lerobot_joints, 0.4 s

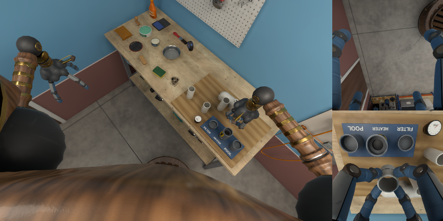R joints 86 48 -115 113 41 -88 31, 493 -328 211, 2 -1 -100, 99 12 1, 43, tips 0 -29 178, 31 -1 178, 0 33 179, -31 0 179. L joints -80 -44 99 98 45 -102 79, 466 666 308, 0 0 -100, 0 -100 0, 195, tips 0 110 179, 110 0 179, 0 -110 179, -110 0 179. Torso joints 773. Base. Camera 92 13 1093, 38 8 -92, 20 -98 0
{"right_j1.pos": 85.8, "right_j2.pos": 47.6, "right_j3.pos": -114.8, "right_j4.pos": 112.8, "right_j5.pos": 41.2, "right_j6.pos": -88.0, "right_j7.pos": 30.5, "right_grip.pos": 22, "right_thumb_x.pos": 0.0, "right_thumb_y.pos": -29.4, "right_thumb_z.pos": 177.9, "right_index_x.pos": 30.6, "right_index_y.pos": -0.7, "right_index_z.pos": 178.5, "right_middle_x.pos": 0.2, "right_middle_y.pos": 32.8, "right_middle_z.pos": 178.6, "right_ring_x.pos": -30.9, "right_ring_y.pos": -0.3, "right_ring_z.pos": 178.7, "left_j1.pos": -80.1, "left_j2.pos": -44.4, "left_j3.pos": 98.9, "left_j4.pos": 97.9, "left_j5.pos": 45.1, "left_j6.pos": -101.8, "left_j7.pos": 79.4, "left_grip.pos": 100, "left_thumb_x.pos": 0.0, "left_thumb_y.pos": 109.8, "left_thumb_z.pos": 178.8, "left_index_x.pos": 109.8, "left_index_y.pos": 0.0, "left_index_z.pos": 178.8, "left_middle_x.pos": 0.0, "left_middle_y.pos": -109.8, "left_middle_z.pos": 178.8, "left_ring_x.pos": -109.8, "left_ring_y.pos": 0.0, "left_ring_z.pos": 178.8, "t1.pos": 772.7, "forward.pos": 0.0, "left.pos": 0.0, "turn_left.pos": 0.0}

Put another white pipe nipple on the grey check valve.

{"right_j1.pos": 93.6, "right_j2.pos": 48.9, "right_j3.pos": -123.5, "right_j4.pos": 122.5, "right_j5.pos": 38.8, "right_j6.pos": -89.8, "right_j7.pos": 35.3, "right_grip.pos": 14, "right_thumb_x.pos": 0.0, "right_thumb_y.pos": -19.1, "right_thumb_z.pos": 172.8, "right_index_x.pos": 12.4, "right_index_y.pos": 0.0, "right_index_z.pos": 169.9, "right_middle_x.pos": 0.0, "right_middle_y.pos": 14.8, "right_middle_z.pos": 170.7, "right_ring_x.pos": -13.6, "right_ring_y.pos": 0.3, "right_ring_z.pos": 170.8, "left_j1.pos": -80.3, "left_j2.pos": -44.5, "left_j3.pos": 99.0, "left_j4.pos": 97.8, "left_j5.pos": 45.1, "left_j6.pos": -101.8, "left_j7.pos": 79.4, "left_grip.pos": 100, "left_thumb_x.pos": 0.0, "left_thumb_y.pos": 109.8, "left_thumb_z.pos": 178.8, "left_index_x.pos": 109.9, "left_index_y.pos": 0.0, "left_index_z.pos": 178.8, "left_middle_x.pos": 0.0, "left_middle_y.pos": -109.9, "left_middle_z.pos": 178.8, "left_ring_x.pos": -109.8, "left_ring_y.pos": 0.0, "left_ring_z.pos": 178.8, "t1.pos": 772.5, "forward.pos": 0.0, "left.pos": 0.1, "turn_left.pos": 0.0}
